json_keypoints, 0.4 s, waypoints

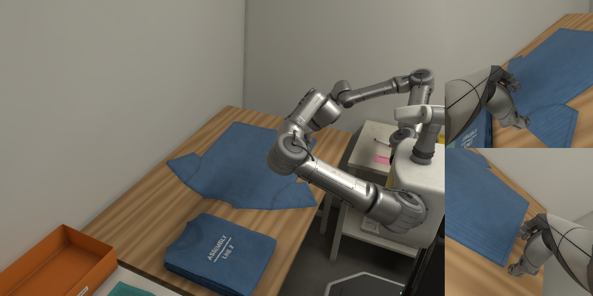R 515 -552 115, 0 0 -100, 100 -1 0, 69, tips 12 8 134, 24 93 135, 6 95 135, -11 95 131. L 492 -64 241, 1 0 -100, -100 7 -1, 69, tips 12 -8 134, 24 -93 135, 6 -94 135, -11 -95 131. Base. Camera 205 1239 1073, 36 -76 -54, -90 -43 -1
{"right": {"points": [515.3, -551.8, 235.4, 470.1, -551.6, 115.5, 559.4, -552.8, 115.2], "thumb": [11.7, 8.3, 133.9], "index": [24.5, 93.1, 135.3], "middle": [6.4, 94.5, 135.3], "ring": [-11.2, 94.6, 131.3]}, "left": {"points": [491.1, -63.9, 360.9, 447.3, -61.0, 240.6, 536.6, -67.7, 241.2], "thumb": [11.6, -8.1, 133.9], "index": [24.5, -93.2, 135.2], "middle": [6.3, -94.4, 135.3], "ring": [-11.2, -94.7, 131.2]}, "base": [0.0, 0.0, 0.000]}

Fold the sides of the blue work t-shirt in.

{"right": {"points": [516.2, -551.4, 217.1, 485.6, -551.5, 97.2, 546.0, -552.3, 97.1], "thumb": [14.7, 23.8, 133.9], "index": [24.5, 81.7, 135.2], "middle": [6.3, 77.3, 135.3], "ring": [-11.2, 82.4, 131.3]}, "left": {"points": [455.4, -59.2, 307.5, 425.1, -55.3, 187.5, 485.9, -62.9, 187.5], "thumb": [13.7, -24.0, 133.9], "index": [24.5, -80.9, 135.2], "middle": [6.3, -81.2, 135.3], "ring": [-11.2, -82.4, 131.2]}, "base": [-0.1, -0.1, -0.001]}
